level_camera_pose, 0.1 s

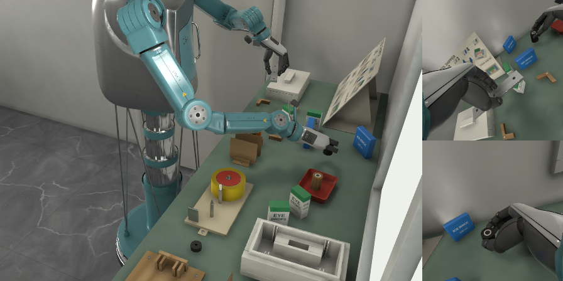R 414 762 1132, 62 57 53, 65 0 -76, 25, tips 15 25 124, 25 65 125, 6 65 126. L 256 638 1440, 0 100 0, -98 0 17, 21, tips 15 -29 124, 21 -65 126, 4 -66 125. Base. Camera 846, 1 56 83, 100 -2 0
R603691533562557553565500424025t500500500i500500500m500500500 L564659610500600500402500517021t500500500i500500500m500500500 B500500500

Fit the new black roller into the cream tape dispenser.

R603680533562557554565500424010t502520494i498490497m500490496 L564659610500600500402500517007t501488497i500508498m500504499
